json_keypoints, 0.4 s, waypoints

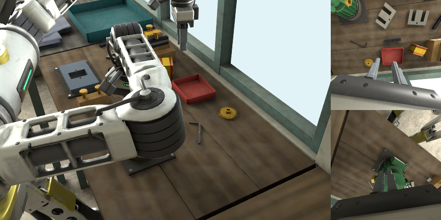R 316 61 160, 0 0 -100, -91 41 0, 9. L 474 321 216, 0 0 -100, 0 100 0, 34. Base. Camera 326 -605 679, 8 79 -60, 99 -12 -3
{"right": {"points": [316.5, 61.5, 280.1, 329.2, 55.5, 160.1, 302.9, 67.4, 160.1]}, "left": {"points": [474.0, 321.4, 336.0, 473.6, 348.0, 216.0, 473.7, 294.3, 216.1]}, "base": [0.0, 0.0, 0.000]}

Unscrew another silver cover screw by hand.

{"right": {"points": [316.8, 61.5, 281.1, 326.8, 60.8, 161.1, 307.0, 63.2, 161.1]}, "left": {"points": [473.9, 321.6, 335.9, 473.6, 348.1, 215.8, 473.8, 294.4, 215.9]}}
